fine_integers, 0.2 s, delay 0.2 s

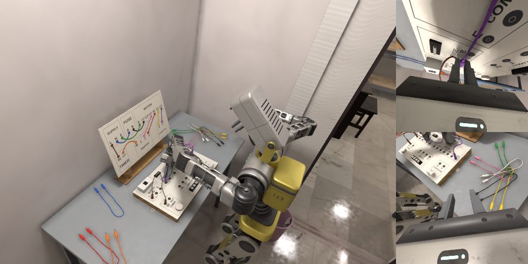R 307 -400 1018, 49 58 -66, 76 -65 0, 36. L 486 90 898, -13 62 -77, -98 -20 0, 11. Base. Camera 10 828 1960, 32 -71 -63, -86 -49 12
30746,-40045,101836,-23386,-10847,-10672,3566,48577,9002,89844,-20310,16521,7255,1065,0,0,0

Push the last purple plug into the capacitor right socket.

30740,-40041,101838,-23387,-10848,-10672,3566,47673,7009,93907,-22176,16172,6142,33,2,-1,0
